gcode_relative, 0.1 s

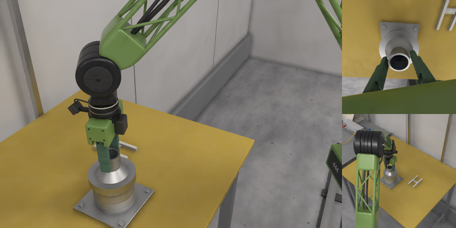R 823 78 136, 0 0 -100, -20 -98 0, 55. Camera 694 715 692, -2 -83 -55, -100 2 1

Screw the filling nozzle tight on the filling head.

G91 G1 X0.0 Y0.0 Z0.0 A0.0 B0.0 C0.3 S54.0
